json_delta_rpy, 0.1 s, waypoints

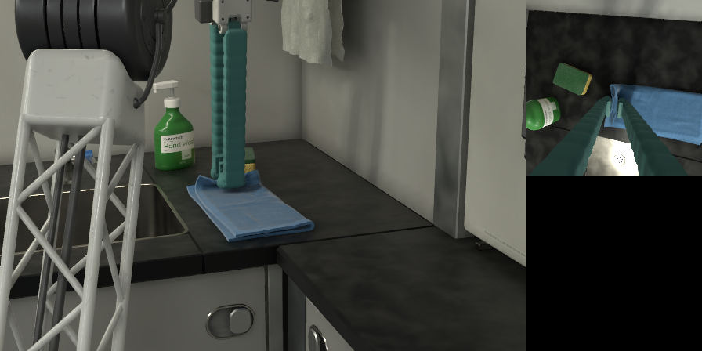R 914 -27 1127, 15 6 -99, -87 -47 -16, 14. Camera -492 -319 1527, 95 16 -28, 16 -99 -2

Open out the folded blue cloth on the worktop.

{"arm": {"position": {"x": 6.7, "y": 4.1, "z": 1.8}, "rotation": {"roll": -0.3, "pitch": -0.8, "yaw": 0.0}, "grip": 0.16}}
